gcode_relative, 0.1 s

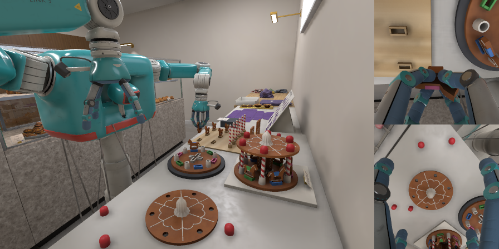R 335 -246 1137, 0 -1 -100, 0 100 -1, 126, tips 0 -73 123, 72 0 123, 0 72 123, -72 0 123. L 316 271 973, -9 1 -100, 65 -75 -6, 11, tips 0 12 123, 11 0 123, 0 -13 123, -13 0 123. Base. Camera 671 -536 1224, -45 85 -27, 89 45 -5

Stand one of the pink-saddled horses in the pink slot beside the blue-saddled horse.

T2 G91 G1 X1.1 Y-21.5 Z4.9 A0.1 B1.4 C0.4 S0.0
